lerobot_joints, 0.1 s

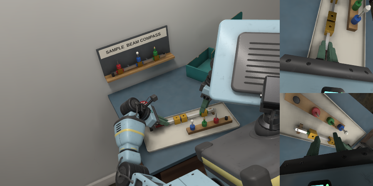R joints 119 32 -82 95 -84 78 -154, 546 -75 93, 3 35 -94, -60 76 26, 39. L joints 90 19 -41 65 -94 90 -68, 617 90 25, -11 -68 -73, -98 17 -1, 7. Torso joints 335. Base. Camera -177 389 898, 76 -20 -62, -38 -91 -17
{"right_j1.pos": 119.1, "right_j2.pos": 32.3, "right_j3.pos": -82.3, "right_j4.pos": 95.2, "right_j5.pos": -84.1, "right_j6.pos": 77.6, "right_j7.pos": -154.3, "right_grip.pos": 35, "left_j1.pos": 89.7, "left_j2.pos": 19.2, "left_j3.pos": -40.6, "left_j4.pos": 65.2, "left_j5.pos": -93.6, "left_j6.pos": 90.3, "left_j7.pos": -68.4, "left_grip.pos": 6, "t1.pos": 334.7, "forward.pos": 0.0, "left.pos": 0.0, "turn_left.pos": 0.0}

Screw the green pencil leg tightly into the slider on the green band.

{"right_j1.pos": 122.8, "right_j2.pos": 28.2, "right_j3.pos": -85.0, "right_j4.pos": 95.1, "right_j5.pos": -84.6, "right_j6.pos": 83.2, "right_j7.pos": -154.7, "right_grip.pos": 35, "left_j1.pos": 89.7, "left_j2.pos": 19.3, "left_j3.pos": -40.5, "left_j4.pos": 65.3, "left_j5.pos": -93.6, "left_j6.pos": 90.4, "left_j7.pos": -68.3, "left_grip.pos": 0, "t1.pos": 334.1, "forward.pos": 0.1, "left.pos": -0.1, "turn_left.pos": 0.0}
